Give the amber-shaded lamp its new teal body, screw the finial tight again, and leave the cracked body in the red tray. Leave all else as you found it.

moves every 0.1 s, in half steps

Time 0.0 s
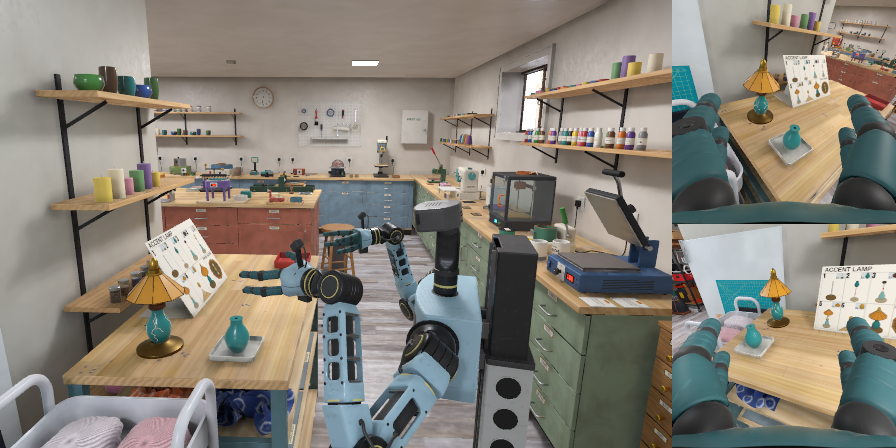C512 R498593607406507467467506594111t519434631i519566631m481566631r481434631e575660635 L462580489427507568567486573112t519566631i519434631m481434631r481566631e511641413

R502500499 L502498499
R502496499
R502490499e500492500 L503490500e500492500
R503480500e500482500 L503482500e500482500
R503470500e500472497 L503470500e500472500
R503460500e502462499 L502460499e500462500
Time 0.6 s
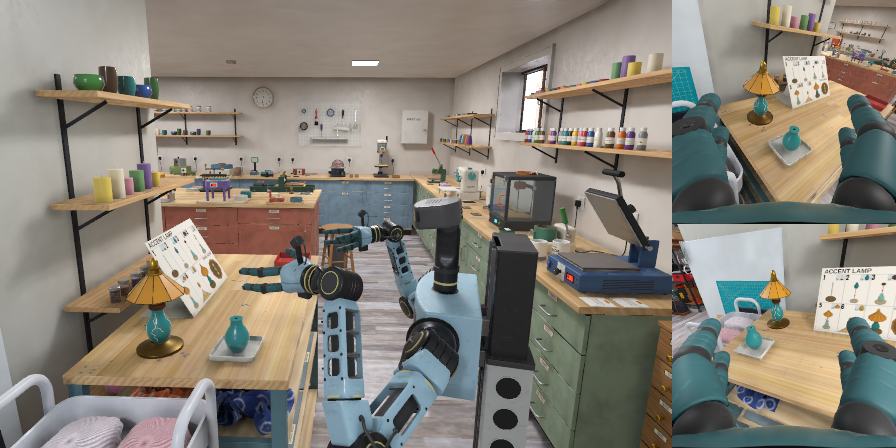C512 R498591607406507467467506594111t519434631i519566631m481566631r481434631e575658635 L462577489427507568567486573112t519566631i519434631m481434631r481566631e511639413

R502450499e500452500 L502450499e500452500
R502440499e500442503 L502440499e499440498
R502432499e497432507 L503432500e498430497
R503432500e497434507 L503432500e498432497
R503438500e500440503 L503438498e499438498
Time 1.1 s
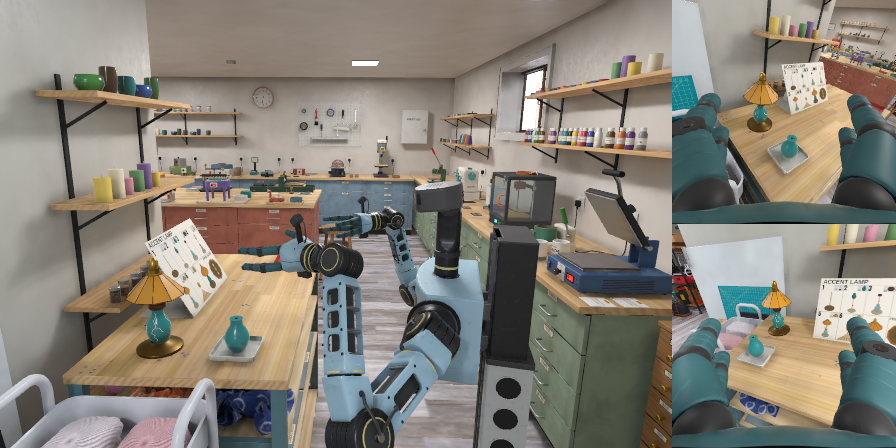C512 R498578607406507467467506594111t519434631i519566631m481566631r481434631e575645636 L462565489427507568567486573112t519566631i519434631m481434631r481566631e511626413

R503444500e500446500 L502442499e500446500
R502444499e502446499 L502444499e500446500
R502444499e502446499 L502444499e500446500
R502442499e500444500 L502442499e500444500
R502442499e500444500 L504442499e500442500
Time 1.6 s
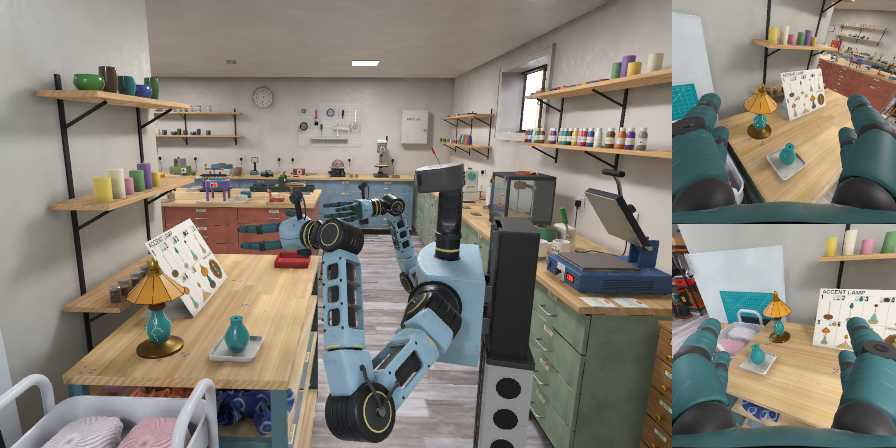C512 R498566607406507467467506594111t519434631i519566631m481566631r481434631e575634636 L462553489427507568567486573112t519566631i519434631m481434631r481566631e511614413

R503440500e498442501 L503440500e500442500
R503444500e500446500 L503444500e500444500
R504446499e502448499 L502446499e500448500
R503446498e500448500 L502446499e500448500
R503446498e500448500 L503446498e500448500
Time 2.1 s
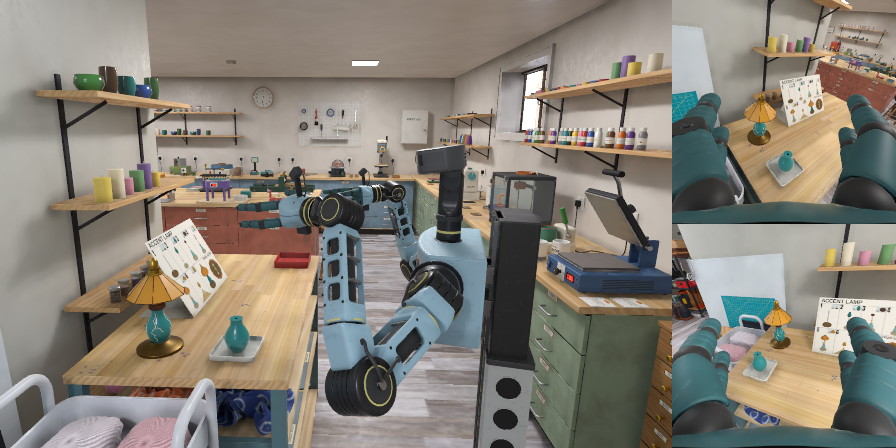C512 R498555607406507467467506594111t519434631i519566631m481566631r481434631e575622636 L462541489427507568567486573112t519566631i519434631m481434631r481566631e511602413

R502448499e500448500 L503446498e500450500
R502446499e500448500 L503446500e500448500
R503444500e500446500 L503444500e500446500
R503444500e500446500 L503444500e500446500
R503446500e500446500 L502444499e500446500
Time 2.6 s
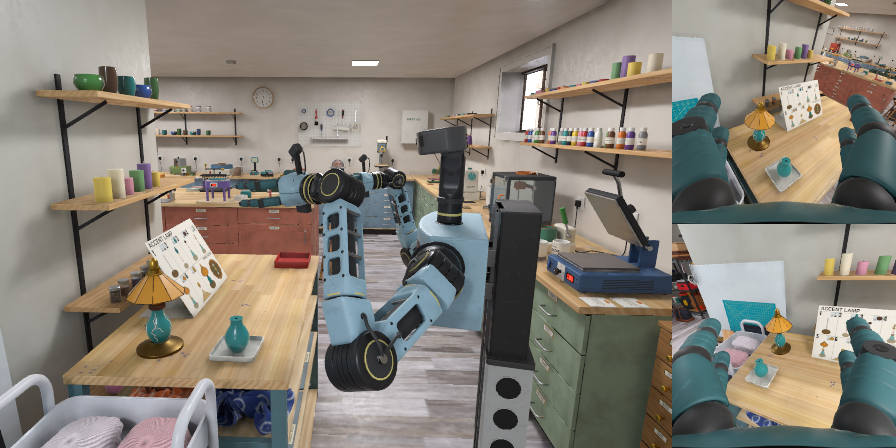C512 R498543607406507467467506594111t519434631i519566631m481566631r481434631e575611636 L462530489427507568567486573112t519566631i519434631m481434631r481566631e511591413

R502446499e500448500 L502446499e500448500
R502446499e500446500 L502446499e500448500
R502446499e500446500 L503446500e500448500
R503448500e502448499 L504448499e500450500
R504446499e500448500 L504446499e500448500
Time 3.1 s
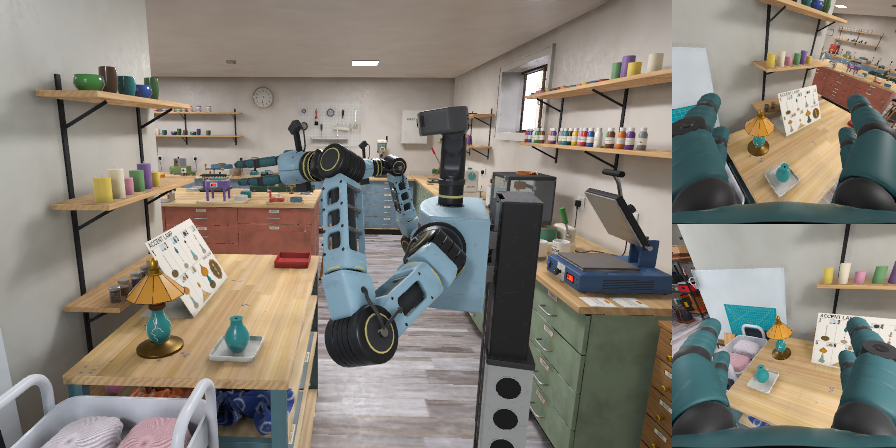C512 R498532607406507467467506594111t519434631i519566631m481566631r481434631e575600636 L462519489427507568567486573112t519566631i519434631m481434631r481566631e511580413

R504448499e499450498 L503448498e500450500
R503450498e500452497 L502450499e501452502
R502456499e501458492 L502458499e502460503
R502466499e501466492 L502466499e501470504
R503476500e501478494 L503476500
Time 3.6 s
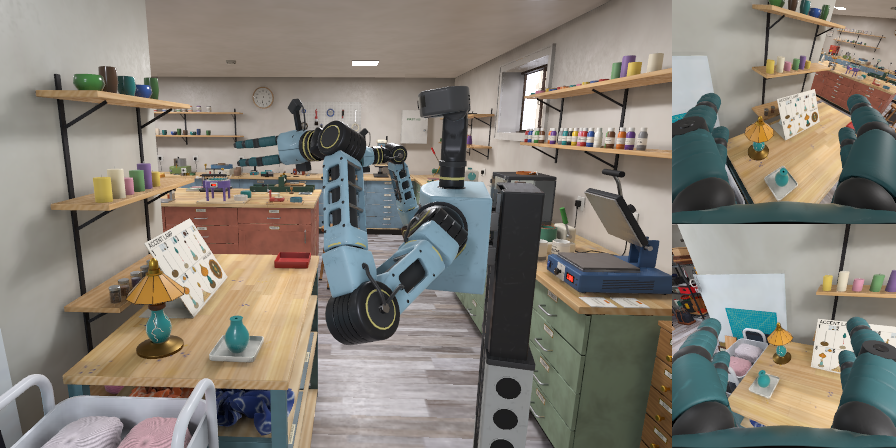C512 R498523607406507467467506594111t519434631i519566631m481566631r481434631e575590635 L462509489427507568567486573112t519566631i519434631m481434631r481566631e511571413

hold
L503494500
hold
hold
hold
L505498504505504497500
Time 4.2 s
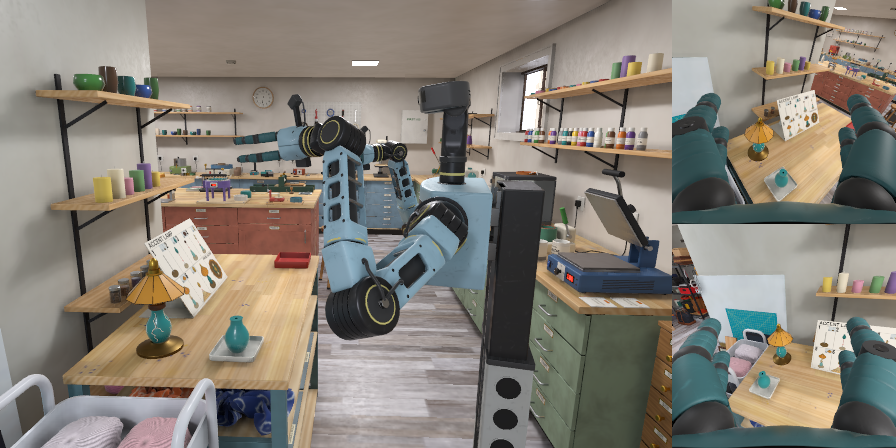C512 R498521608406507467467506594111t519434631i519566631m481566631r481434631e575589635 L462508489427507568567486573112t519566631i519434631m481434631r481566631e511569413

L510496515513510491500e500500500
L517494532528520478500e500500500
L529490548544530465500e502500499
L538484561560542446500e500502500
L547476567576554427500e500504503
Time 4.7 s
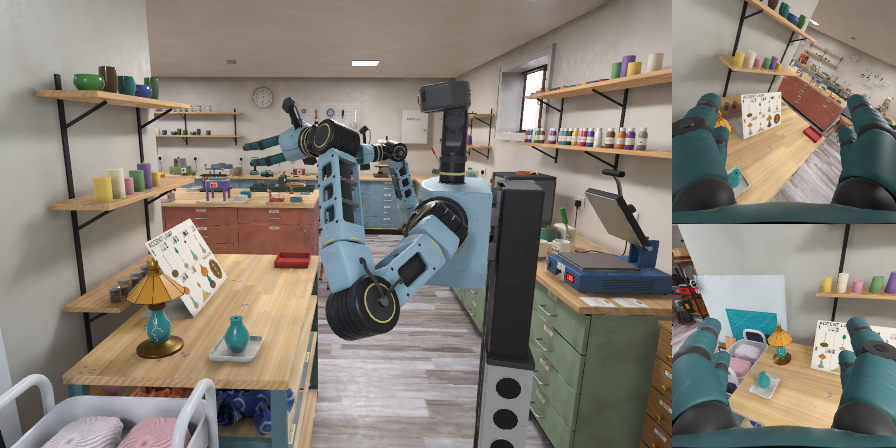C512 R498521608406507467467506594111t519434631i519566631m481566631r481434631e575589635 L467506498443502582572453551112t519566631i519434631m481434631r481566631e511569413

L553464565590564405500e498506504
L554448555601572383500e498508504
L543432536610580361500e497508507
L521418512617586340500e497510507
L487414485622594322500e497512507
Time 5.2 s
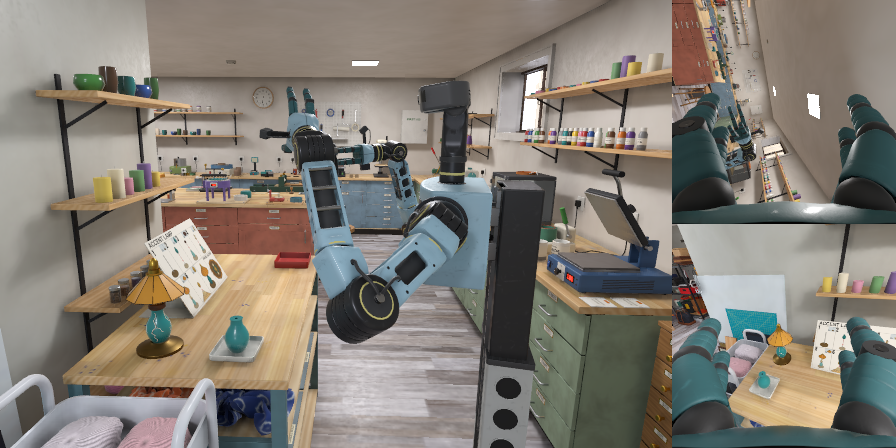C512 R498521608406507467467506594111t519434631i519566631m481566631r481434631e575589635 L476493508479467592499406466112t519566631i519434631m481434631r481566631e511570414

L441422458627600308500e496512508
L391444435633602299500
L342482421640600296500
L304536413648594296500e497514510
L285598414654582299500e499512508
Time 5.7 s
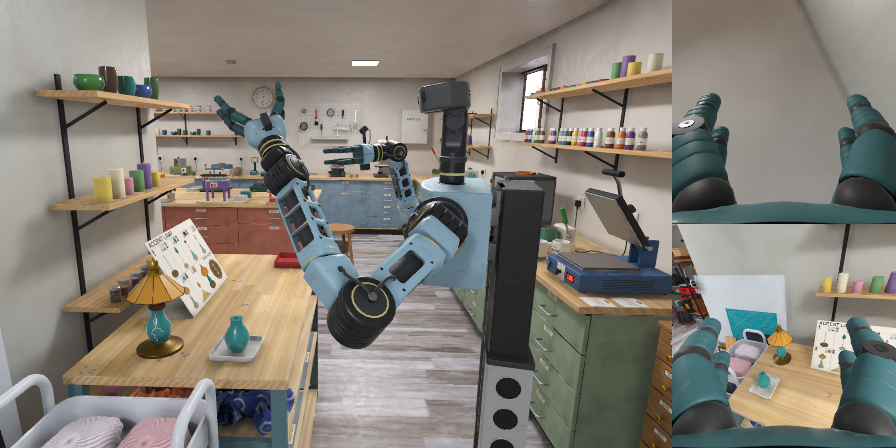C512 R498521608406507467467506594111t519434631i519566631m481566631r481434631e575589635 L449487493453432557412540475112t519566631i519434631m481434631r481566631e510572415

L288658417660566307500e501510504
L309712426660544317500e499508506
L344750438654522326500e500506503
L389770451641500340500e500504503
L437772459626482353500e498504504
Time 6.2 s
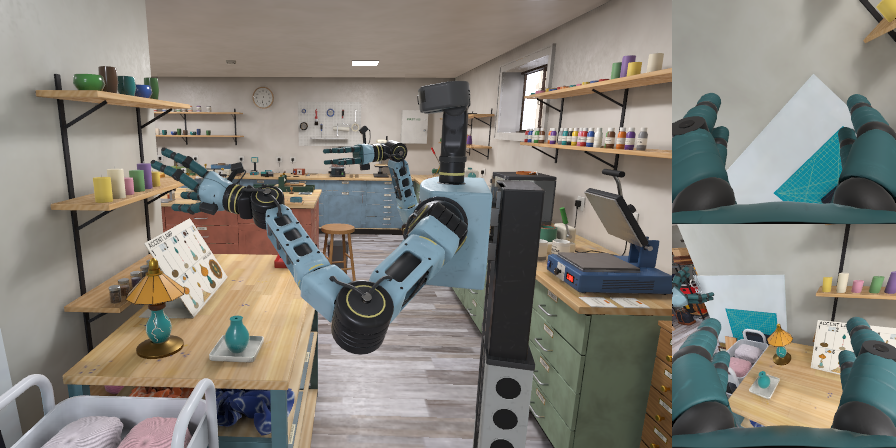C512 R498521608406507467467506594111t519434631i519566631m481566631r481434631e575589635 L412533479403488523508569572112t519566631i519434631m481434631r481566631e511574415

L478756469606468369500e498506504
L509726474587462387500e496504505
L529686479567460407500e496504505
L537646484549464424500e496504505
L535604487533472445500e495502506
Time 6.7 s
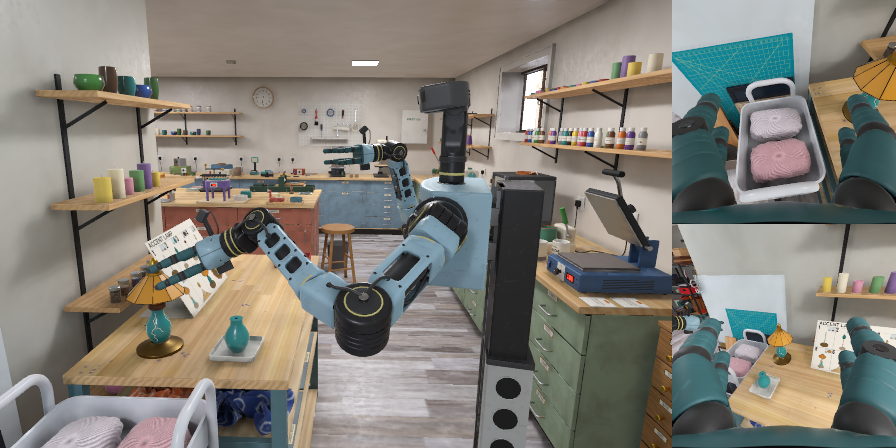C512 R498521608406507467467506594111t519434631i519566631m481566631r481434631e575589635 L414577474413548509514507599112t519566631i519434631m481434631r481566631e511575415

L524562493519482465500e493500505
L515530497
hold
hold
L502498499
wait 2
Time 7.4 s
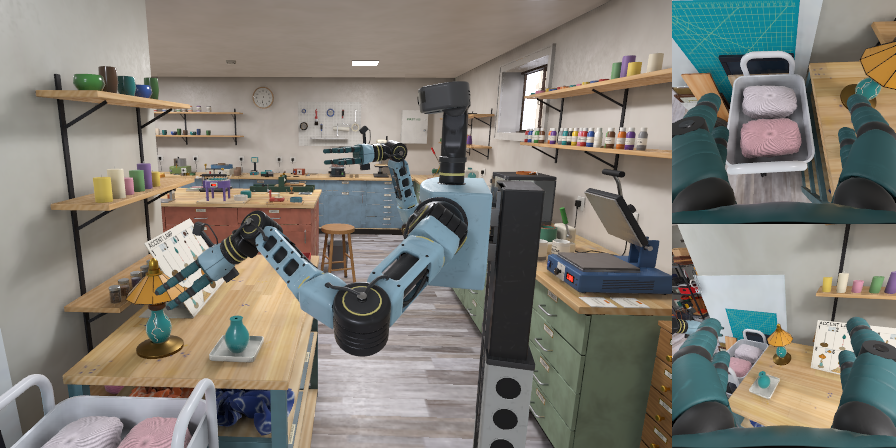C512 R498521608406507467467506594111t519434631i519566631m481566631r481434631e575589635 L417583473418557507509500600112t519566631i519434631m481434631r481566631e511575416

hold
hold
L503496498
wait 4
R503496493498498501500
R501486480492490503500e497496502
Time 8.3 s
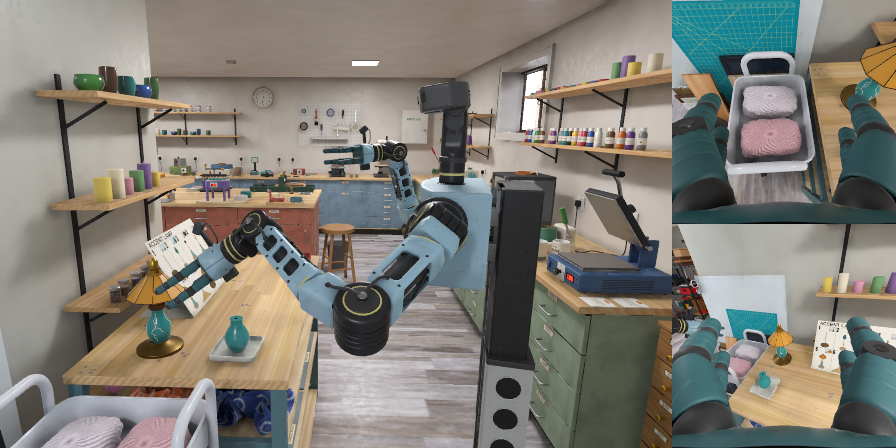C512 R498521607406507466467506594111t519434631i519566631m481566631r481434631e575589635 L417582473418557507509500600112t519566631i519434631m481434631r481566631e511575415

R502474462485482506500e496492505
R503458442474470508500e493486507
R510444424464460511500e491484509 L504500499
R517428412451450510500e488480511
R525414407437440508500e488476514
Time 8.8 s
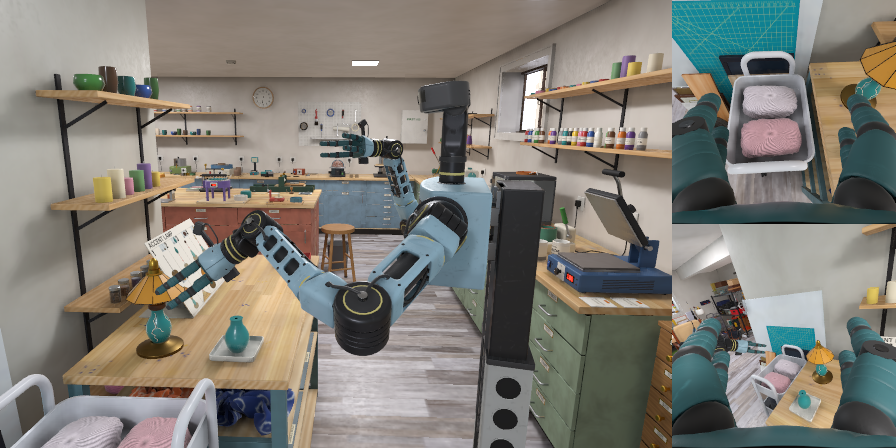C512 R499510593417491444444524579111t519434631i519566631m481566631r481434631e574585637 L417582473418557507509500600112t519566631i519434631m481434631r481566631e511574415

R533400411422432504500e485472513
R536388426409426496500e483468514
R531378454394424484500e483464514
R516374489380424472500e484462516
R489380530368428458500e486458515
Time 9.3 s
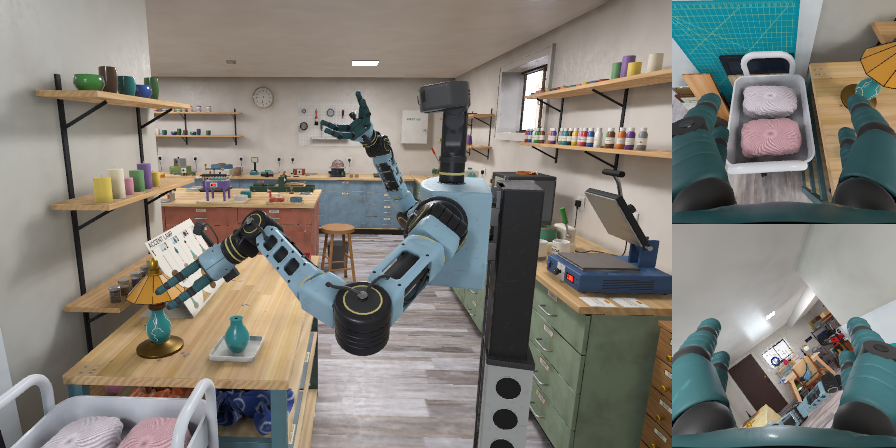C512 R505485581449449431424565509111t519434631i519566631m481566631r481434631e571577641 L417582473418557507509500600112t519566631i519434631m481434631r481566631e511574415

R451398573356434445500e489456515
R407430614347444432500
R366480650339458420500
R337542675336476412500
R332610689333494405500e504450512
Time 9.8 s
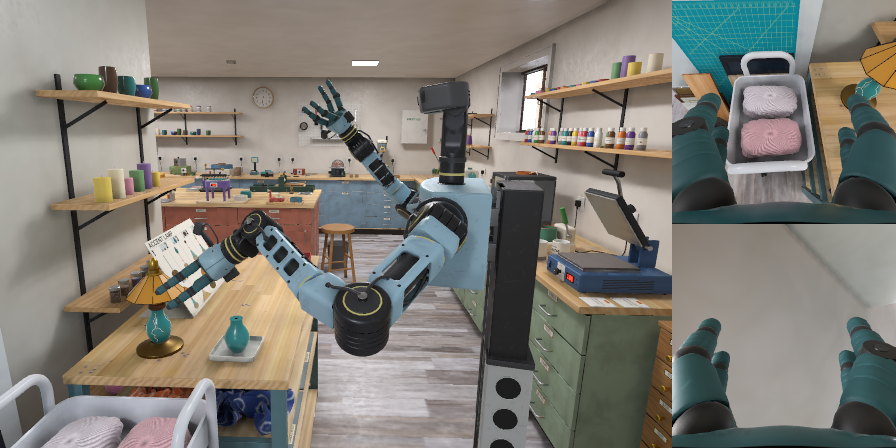C512 R482477608431429486470546416111t519434631i519566631m481566631r481434631e570567644 L417582473418557507509500600112t519566631i519434631m481434631r481566631e511575415

R347672686337512400500e506448513
R382718663347528397500e496446508
R430738623365542395500e487442506
R482736589380550391500e474440501 L502498499
R540728589382562392500e482436503
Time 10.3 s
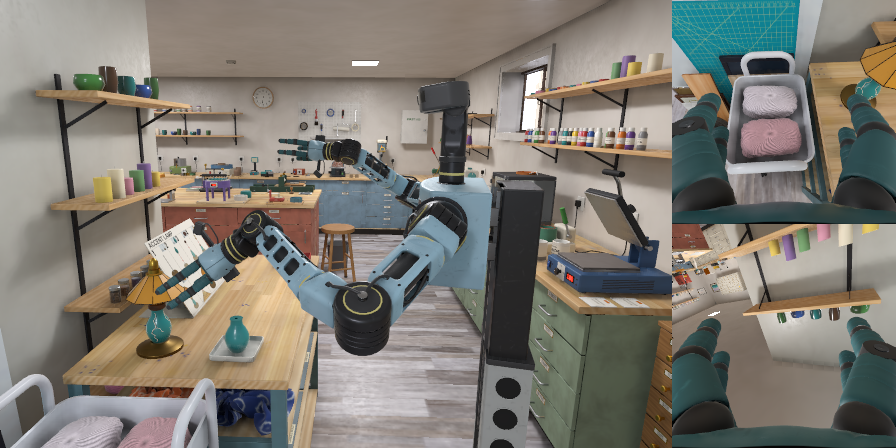C512 R462523639411510544455474415111t519434631i519566631m481566631r481434631e570557646 L417582473418557507509500600112t519566631i519434631m481434631r481566631e511574415

R614726645369590401500e516444506 Le497500502
R696720717353626423500e566460510
R761698749353656451500e603476508
R794662734369670477500e622484503
R798622687394670492500
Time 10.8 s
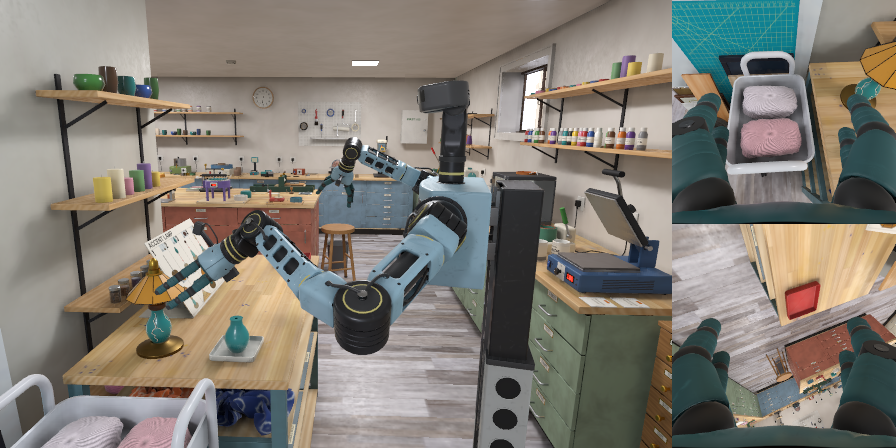C512 R506566682478588542410465526111t519434631i519566631m481566631r481434631e585549648 L417582473418557508509500600112t519566631i519434631m481434631r481566631e511574415

R781582635416658498500
R754552590434642500500
R719532558448624502500e580484478
R685516537460604502500
R645508523470582502500
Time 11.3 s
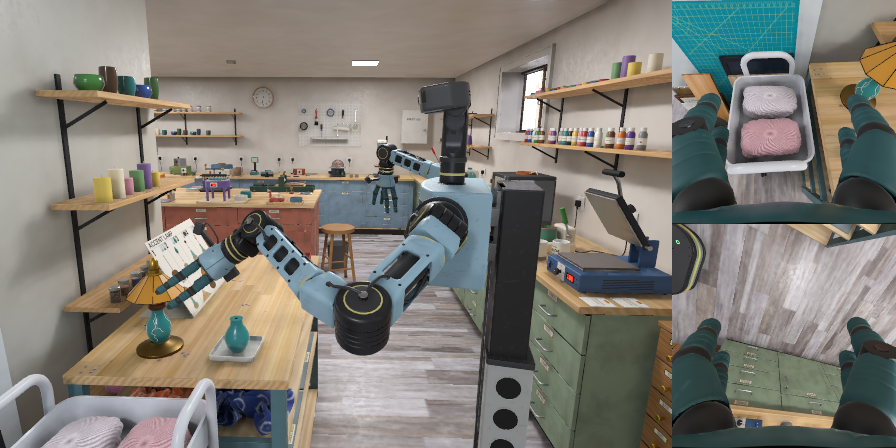C512 R554577698500600507472493596111t519434631i519566631m481566631r481434631e606545644 L417582473418557508509500600112t519566631i519434631m481434631r481566631e511574415

R604502512480558502500
R564500504488536501500
hold
hold
hold
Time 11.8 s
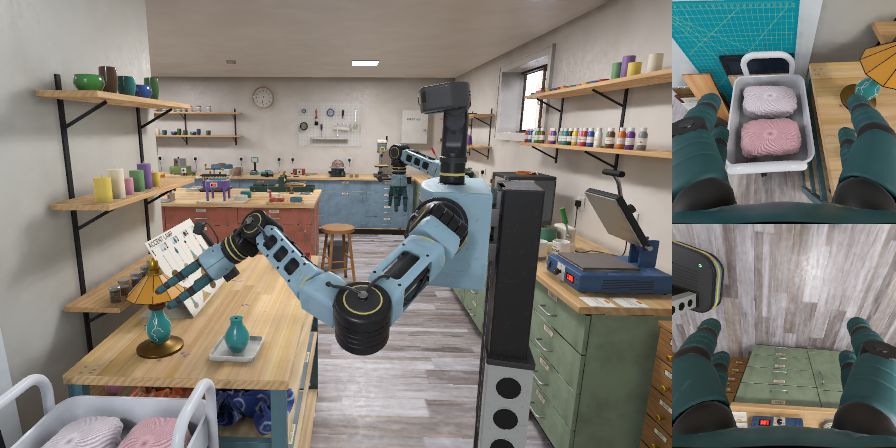C512 R565577699500600500493500600111t519434631i519566631m481566631r481434631e610544642 L417582473418557507509500600112t519566631i519434631m481434631r481566631e511574415

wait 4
R503496498
R504496495
hold
hold
hold
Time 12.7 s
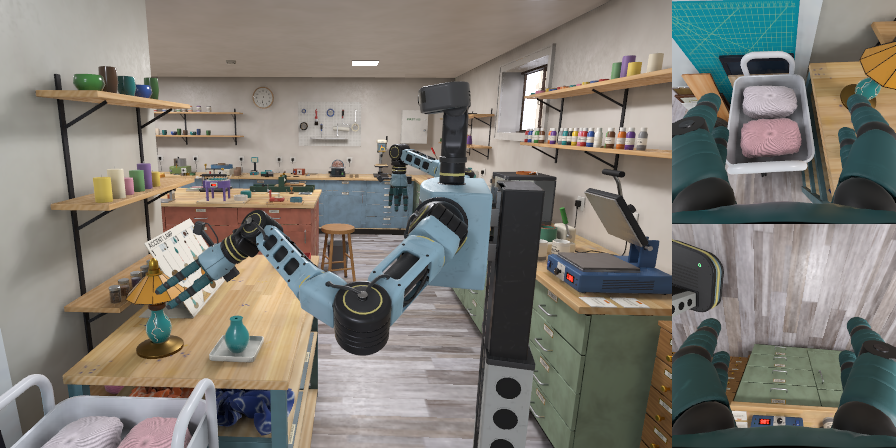C512 R565577699500600500493500600111t519434631i519566631m481566631r481434631e611543641 L417582473418557507509500600112t519566631i519434631m481434631r481566631e511574415

R502498499
B500499502
B500498508
B501496515
B501494522
B501492529
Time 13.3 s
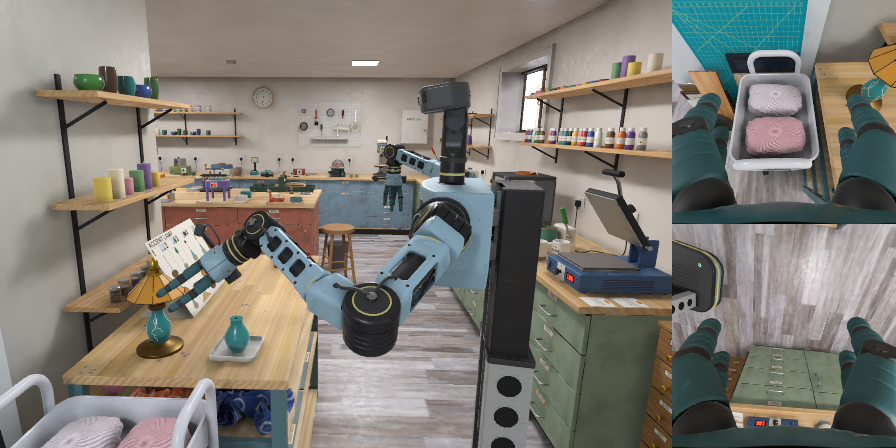C512 R558577700500600500489500599111t519434631i519566631m481566631r481434631e606543644 L419582468418557504505500600112t519566631i519434631m481434631r481566631e515574414

B502491536
B503489542
B503487549
B503486555
B503485560
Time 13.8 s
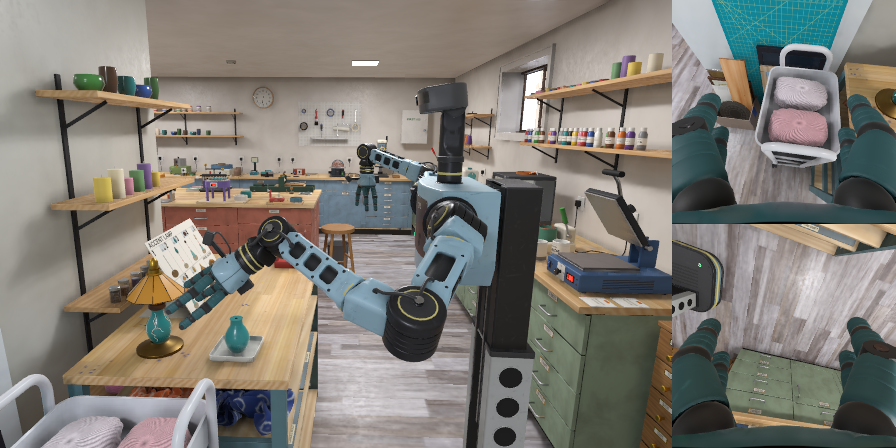C512 R528577699500600500473500596111t519434631i519566631m481566631r481434631e585544652 L429582448419557491489500599112t519566631i519434631m481434631r481566631e533574410

B503483564
B504481569
B505481574
B505480577
B505479580
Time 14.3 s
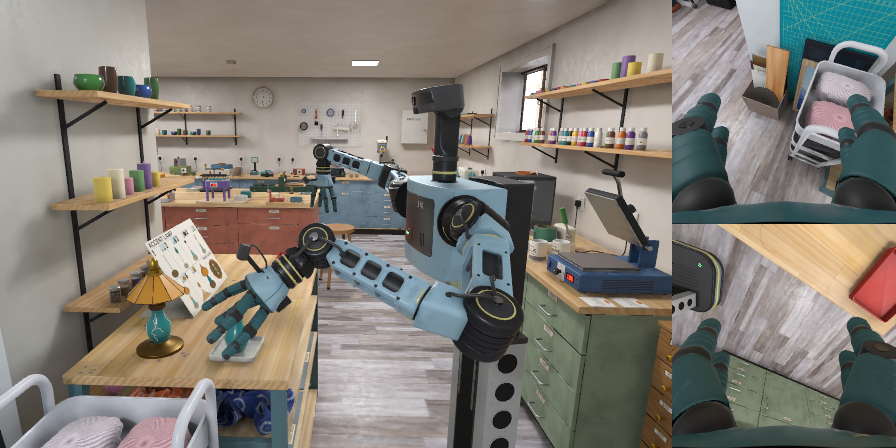C512 R483577688500600500449500586111t519434631i519566631m481566631r481434631e549544658 L453582420424557470463500593112t519566631i519434631m481434631r481566631e563574411

B505478582
B505478584
B505478585
B505478586
B506478586
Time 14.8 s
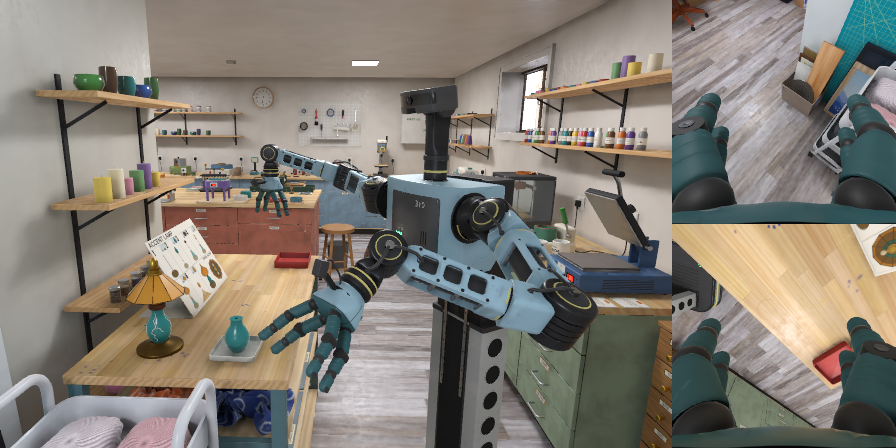C512 R434577661500600500425500566111t519434631i519566631m481566631r481434631e507544652 L489582396437557448436500577112t519566631i519434631m481434631r481566631e596574422

B506478585
B505478584
B505479582
B505479579
B504480576
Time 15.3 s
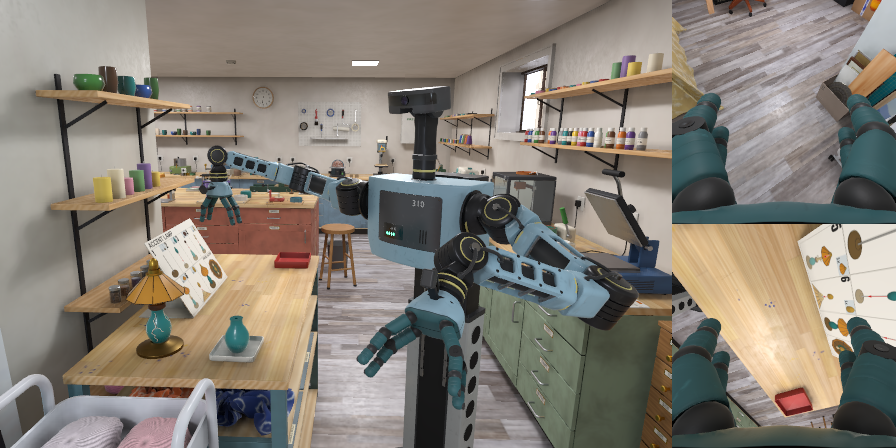C512 R397577620500600500408500539111t519434631i519566631m481566631r481434631e469543634 L530582385456557431416500554112t519566631i519434631m481434631r481566631e624574442

B504481573
B504482568
B504483563
B503485559
B503486554
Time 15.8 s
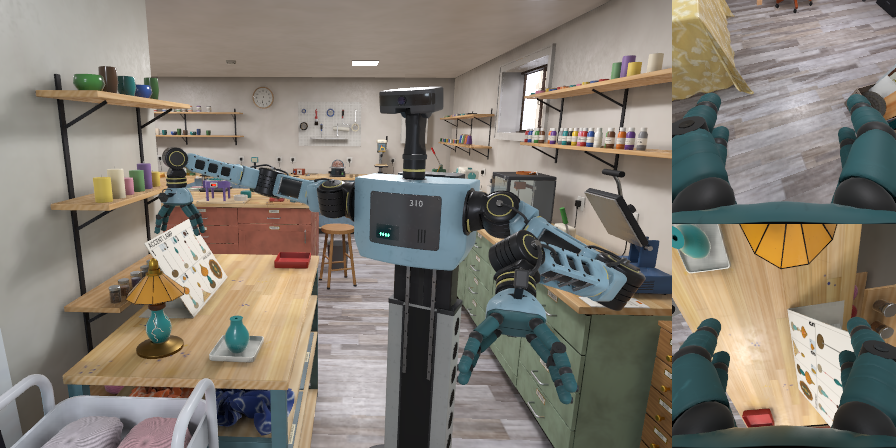C512 R377577580500600500401500516111t519434631i519566631m481566631r481434631e444543611 L564582385474557422405500531112t519566631i519434631m481434631r481566631e642574464

B503488547
B502489540
B502491534
B501493528
B501495521
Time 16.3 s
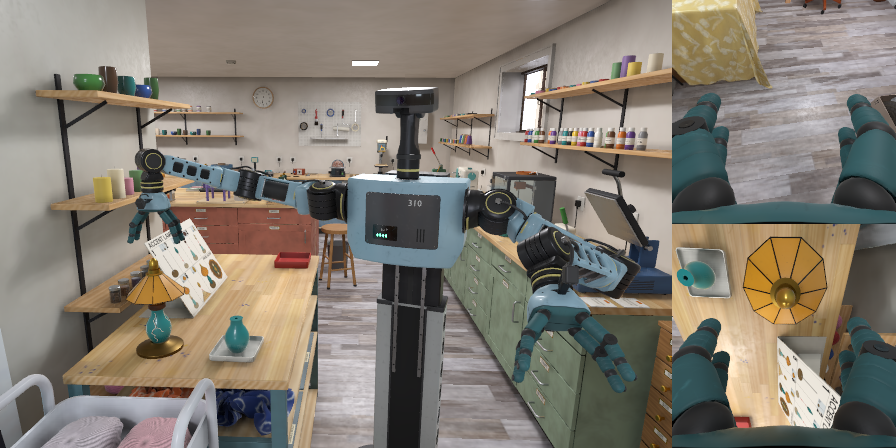C512 R371577555500600500400500501111t519434631i519566631m481566631r481434631e432543596 L583582389486557419402500517112t519566631i519434631m481434631r481566631e649574478

B501496513
B500498506
hold
hold
hold
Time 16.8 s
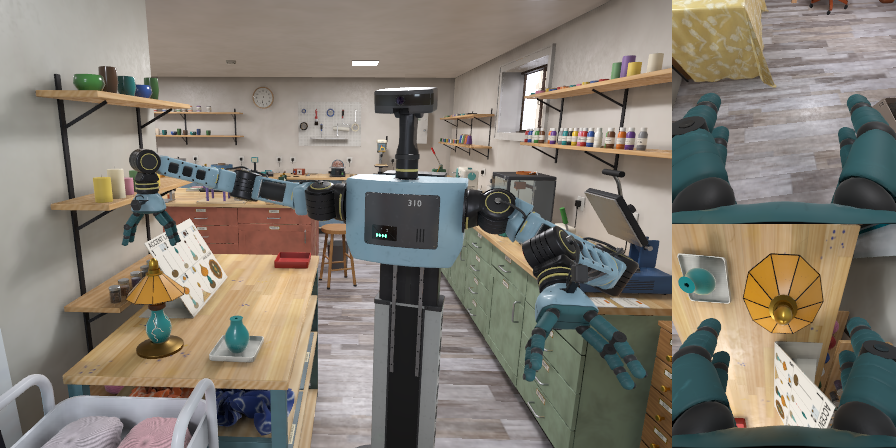C512 R370577551500600500400500499111t519434631i519566631m481566631r481434631e430543593 L587582390488557419401500515112t519566631i519434631m481434631r481566631e650574481

hold
hold
R503510500t500509500i500491500m500490500r500509500
R506522501t500512500i500488500m500488500r500512500
R507532500t500511500i500488500m500489500r500511500
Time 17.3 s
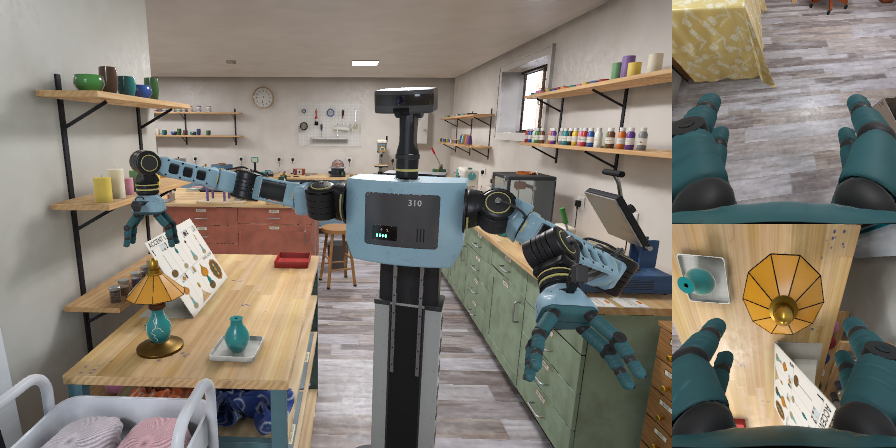C512 R370578550500600500400500499102t519441632i519560632m481559632r481440632e430543593 L587582390488557419401500515112t519566631i519434631m481434631r481566631e650574481

R507534500t500511500i500489500m500489500r500511500
R504524499t500511500i500489500m500489500r500511500
Rt500511500i500489500m500489500r500511500
Rt500511500i500489500m500489500r500511500
Rt500511500i500489500m500489500r500511500
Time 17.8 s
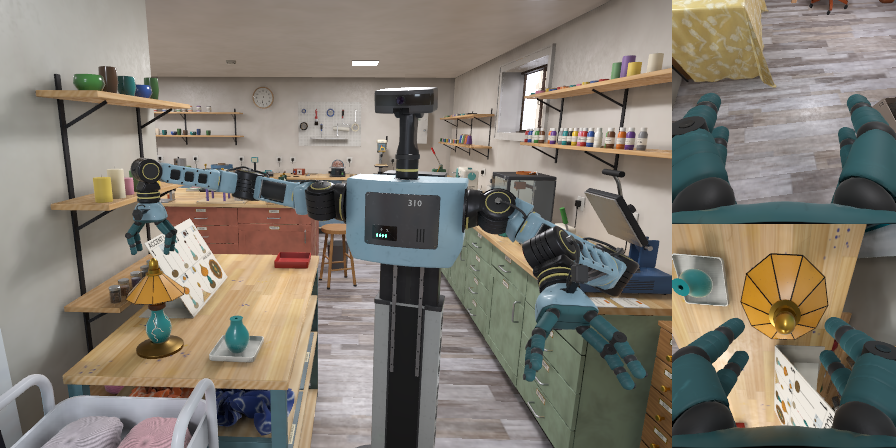C512 R370583550500600500400500499070t519458631i519544631m481544631r481456632e431543595 L587582390488557419401500515112t519566631i519434631m481434631r481566631e650574481

Rt500511500i500489500m500489500r500511500
Rt500512500i500489500m500489500r500511500
Rt500511500i500489500m500489500r500511500
Rt500506500i500495500m500494500r500506500
Rt500504499i500494499m500494499r500506499
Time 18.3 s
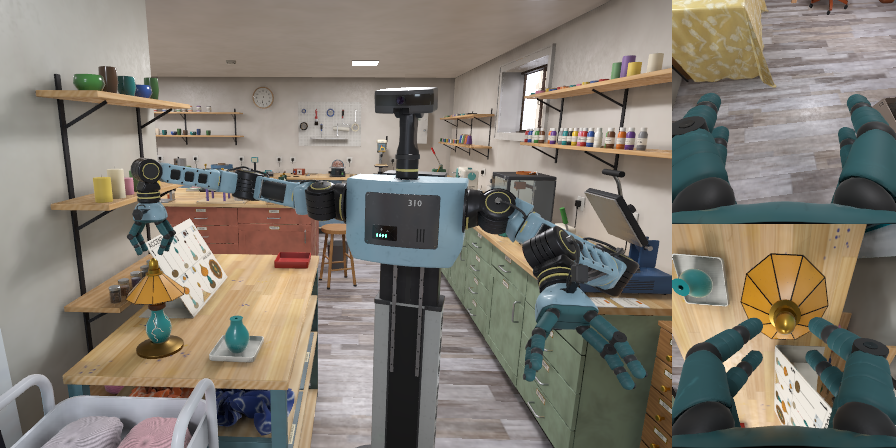C512 R371583550500600500400500499039t519474632i519530632m481530632r481470632e431543595 L587582390488557419401500515112t519566631i519434631m481434631r481566631e650574481

R503500505t500503499
R502506513t500509498i500487497m500488497r500512497
R501518522t500501500i500498500m500498500r500502500
R499532523t500498501
R501544519t500495501i500503501m500503501r500497501
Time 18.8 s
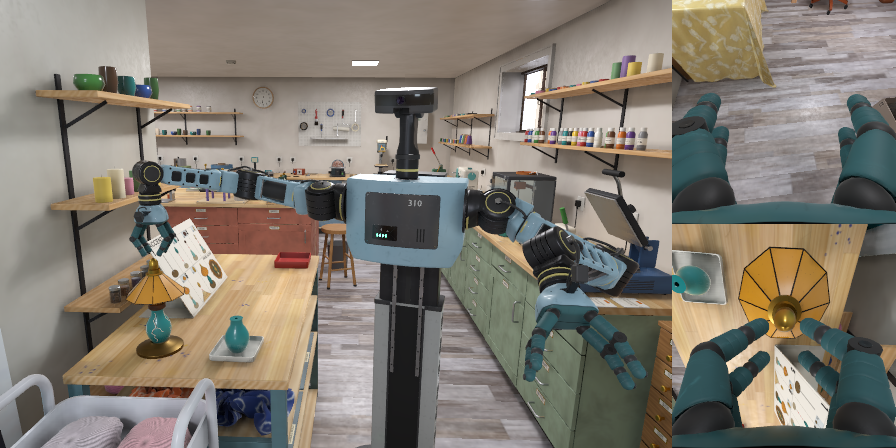C512 R370586553500600500400500499029t519478631i519523630m481523630r481477630e432543596 L587582390488557419401500515112t519566631i519434631m481434631r481566631e650574481

R501544512
R502538506
R502522503
hold
hold
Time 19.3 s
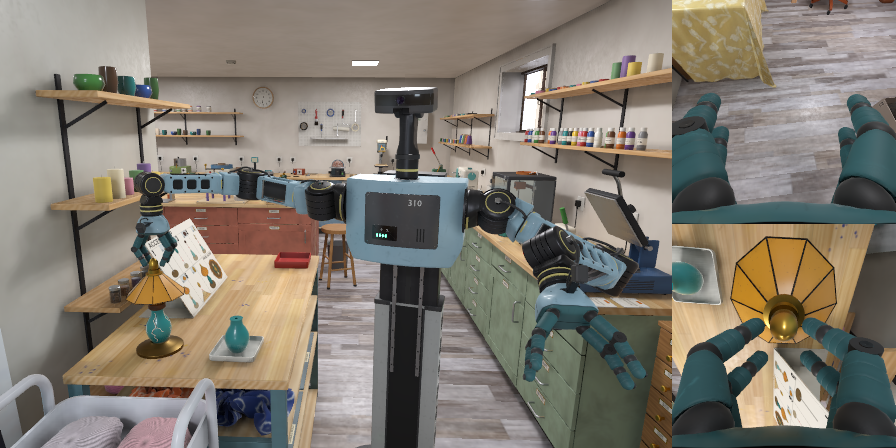C512 R370593554500600500400500499033t519475631i519525631m481525631r481475631e433543598 L587582390488557419401500515112t519566631i519434631m481434631r481566631e650574481

Rt500508500i500492500m500492500r500508500
Rt500504499i500495499m500495499r500505499
Rt500501500i500499500m500499500r500501500
Rt500505500i500499500m500496500r500504500
Rt500504501i500501501
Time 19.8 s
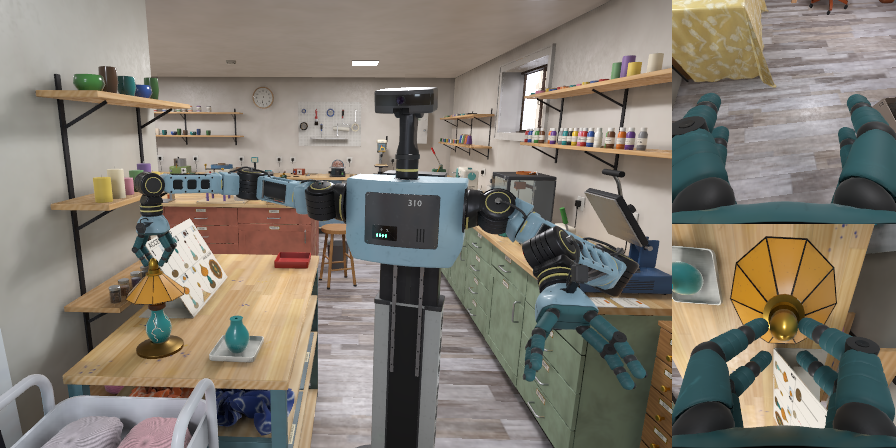C512 R370593554500600500400500499026t519479631i519521631m481521631r481479631e433543598 L587582390488557419401500515112t519566631i519434631m481434631r481566631e650574481

Rt500505500i500501500
Rt500499499m500496500r500504500
Rt500510497i500486496m500488496r500512496
Rt500518492i500473489m500477489r500523489
Rt500524488i500466482m500470482r500530482
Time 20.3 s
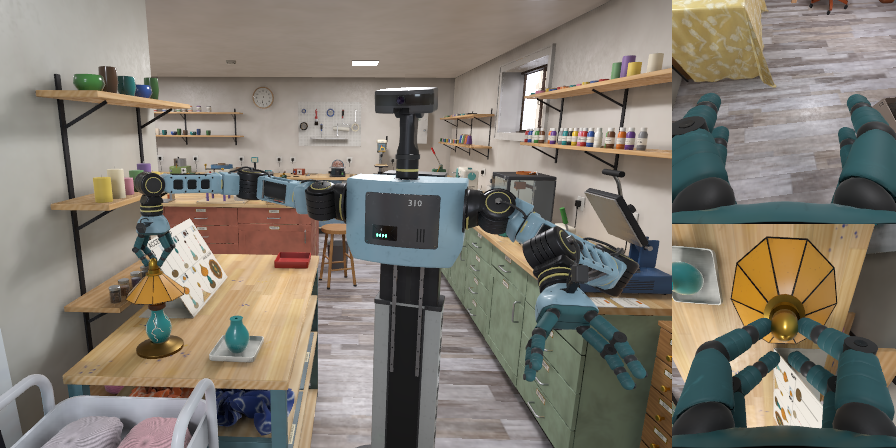C512 R370593554500600500400500499020t519483631i519519630m481508628r481492628e433543598 L587582390488557419401500515112t519566631i519434631m481434631r481566631e650574481

Rt500523489i500468483m500478486r500522486
Rt500524489i500467482m500480488r500520488
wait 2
R498498501500486500500
R496498501500468500500
R492498499500444500500
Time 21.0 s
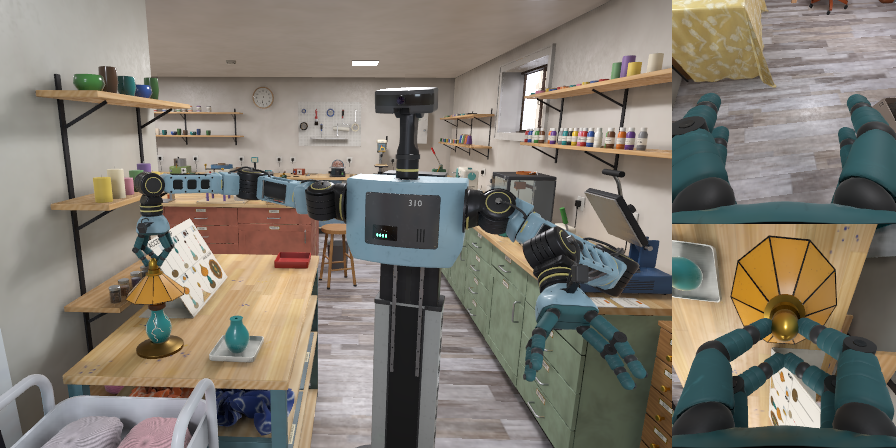C512 R370593554500600500400500492018t519484630i519518630m481505627r481495627e433543598 L587582390488557419401500515112t519566631i519434631m481434631r481566631e650574481

R489498498500424500500
R487498495500404500500
R484498492500388500500
R485498486500370500500
R487498482498358501500
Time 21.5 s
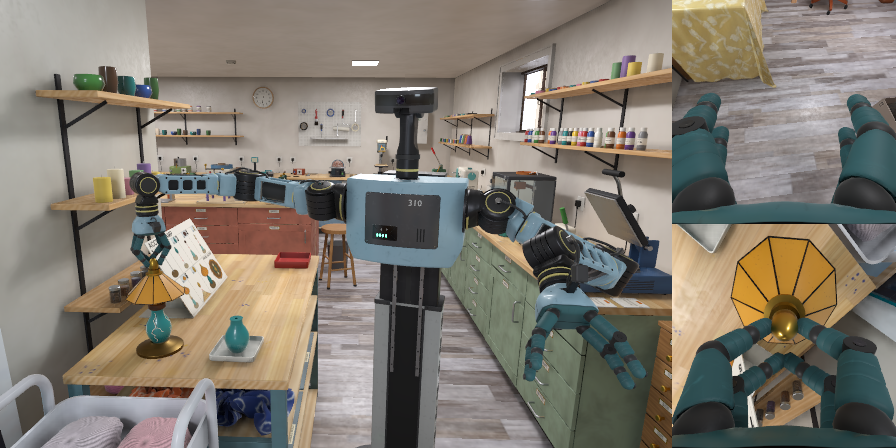C512 R367593553500600500429500430018t519483630i519518630m481505627r481495627e431544594 L587582390488557419401500515112t519566631i519434631m481434631r481566631e650574481

R489498478498350501500
R494498475498346501500
R500498473500346500500
R506498474500344500500
R512498475500344500500e494510492
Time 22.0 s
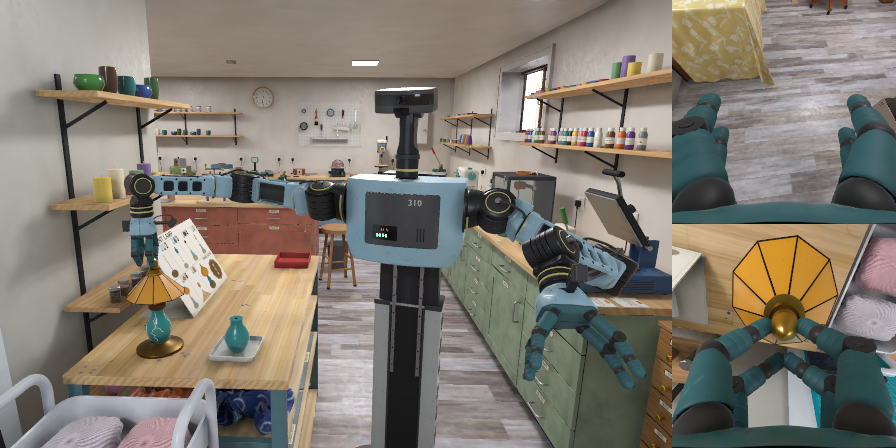C512 R366593548501600500530500405018t519483630i519518630m481505627r481495627e429545591 L587582390488557419401500515112t519566631i519434631m481434631r481566631e650574480

R517498479498344501500
R522498482498346501500
R525498487498346501500
R528498490500346500500
R527498496500360500500t500518492i500474488m500485491r500515491
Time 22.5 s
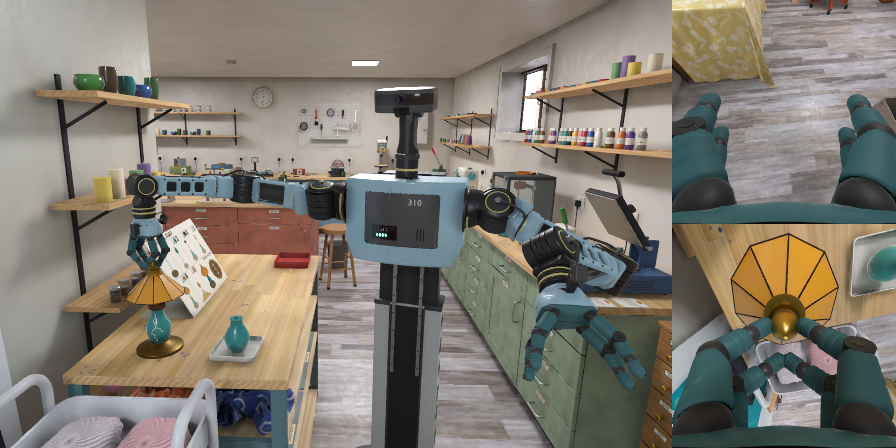C512 R369593545500600500599500485018t519483630i519518630m481505627r481495627e429545592 L587582390488557419401500515112t519566631i519434631m481434631r481566631e650574481

R513498498500444500500t500506498i500491497m500495497r500505497
R499498498500538500500t500499500i500501500m500501500r500499500
R486498500500612500500t500497500i500503500m500503500r500497500
R481498504500642500500t500495500i500505500m500505500r500495500
R481498511500652500500t500497500
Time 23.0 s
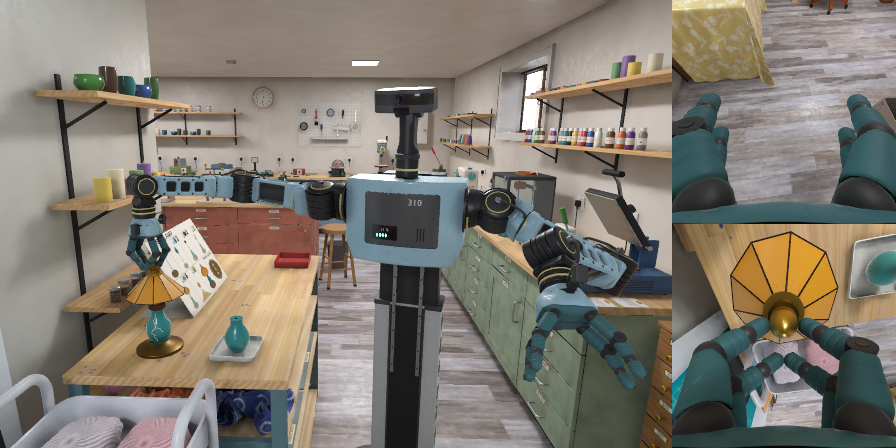C512 R369593544500600500595500468025t519479631i519521631m481508627r481492627e429545591 L587582390488557419401500515112t519566631i519434631m481434631r481566631e650574481

R484498519500654500500t500498500i500501500e494508492
R487498524500654500500m500507502r500493502
R492498523500654500500m500509503r500491503
R496500525500654500500m500510503r500491503
R500498524501654502500i500500501r500493502
